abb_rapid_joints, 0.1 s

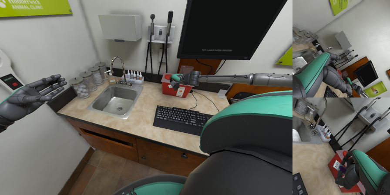R joints 20 95 -42 109 29 -30 69, 486 -484 195, 28 -13 -95, 94 -18 30, 12, tips 18 28 107, 18 64 108, 6 45 64, -10 42 57, -22 41 52. L joints 12 20 3 114 -80 58 -139, 452 100 415, -17 -97 15, -98 17 -1, 96, tips 15 12 123, 21 -106 124, 4 -106 125, -13 -107 122, -28 -104 102. Torso joints 401. Camera 78 -41 607, 64 -36 -67, -48 -88 1
T_ROB_R: MoveAbsJ [20.3,94.7,-42.1,108.6,29.0,-30.5,68.7], vmax, fine, tool0;
T_ROB_R: g_MoveTo 11.6;
T_ROB_R: Set_thumb [17.8,27.9,106.8];
T_ROB_R: Set_index [17.7,64.4,108.0];
T_ROB_R: Set_middle [6.1,44.6,64.2];
T_ROB_R: Set_ring [-10.4,41.9,57.1];
T_ROB_R: Set_little [-21.9,41.2,52.1];
T_ROB_L: MoveAbsJ [12.2,20.4,3.2,113.5,-80.3,58.2,-139.0], vmax, fine, tool0;
T_ROB_L: g_MoveTo 96.0;
T_ROB_L: Set_thumb [15.0,11.9,123.1];
T_ROB_L: Set_index [21.1,-105.6,124.2];
T_ROB_L: Set_middle [4.0,-106.2,125.3];
T_ROB_L: Set_ring [-12.6,-106.9,121.5];
T_ROB_L: Set_little [-28.1,-104.4,102.2];
Set_torso [401.2];

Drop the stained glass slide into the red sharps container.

T_ROB_R: MoveAbsJ [21.7,90.4,-41.7,103.5,22.5,-39.0,78.1], vmax, fine, tool0;
T_ROB_R: g_MoveTo 0.0;
T_ROB_R: Set_thumb [15.8,29.9,105.8];
T_ROB_R: Set_index [18.7,59.8,106.2];
T_ROB_R: Set_middle [6.1,44.1,64.9];
T_ROB_R: Set_ring [-10.6,42.2,56.8];
T_ROB_R: Set_little [-21.4,40.8,52.4];
